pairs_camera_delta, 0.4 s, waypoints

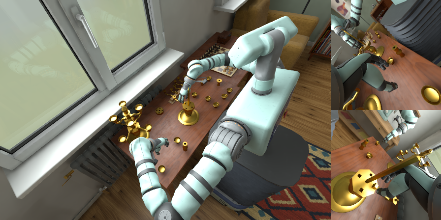R 118 -65 980, 5 58 81, -69 60 -39, 26, tips 12 21 105, 20 59 106, 5 58 105. L -15 208 842, 12 61 78, -65 65 -41, 48, tips 12 -9 104, 20 -70 105, 6 -69 105. Base. Camera 909, -11 -61 -79

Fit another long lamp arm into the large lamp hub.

R: position x=-17 y=-39 z=+13 grip=+1 thumb thumb_x=+0 thumb_y=+0 thumb_z=+0 index index_x=+0 index_y=+0 index_z=+0 middle middle_x=+0 middle_y=+0 middle_z=+0 | L: position x=-1 y=+0 z=+0 rotation rx=+0.1 ry=-0.2 rz=+0.0 grip=-1 index index_x=+0 index_y=+0 index_z=-1 middle middle_x=+0 middle_y=+0 middle_z=+0 | base forward=+0 left=+0 turn_left=+0.0
